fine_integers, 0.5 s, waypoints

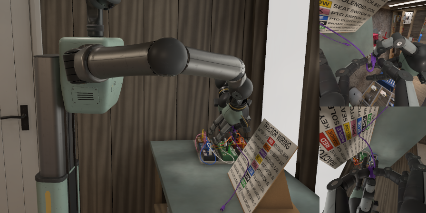R 578 -49 277, 1 64 -77, -91 -32 -27, 5, tips 0 -15 129, 23 78 145, 0 8 130, -23 77 145. L 575 -32 291, 7 -78 -62, 0 -62 79, 21, tips 0 20 145, 23 -103 129, 0 -19 146, -23 -103 129. Base. Camera 409 -1327 606, -8 98 -19, 100 8 1
57788,-4857,27690,-21099,13532,4865,529,0,-1475,12887,2303,7785,14492,0,824,13008,-2303,7733,14482,57451,-3154,29148,22358,325,765,2126,0,2038,14491,2303,-10251,12931,0,-1858,14648,-2303,-10277,12888,0,0,0

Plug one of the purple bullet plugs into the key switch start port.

57791,-4872,27688,-21101,13538,4861,0,0,-1115,12698,2303,7869,14451,0,201,12630,-2303,7799,14470,57485,-3334,28963,22356,327,764,1009,0,1519,14491,2303,-10288,12923,0,-1200,14641,-2303,-10237,12935,-13,22,4
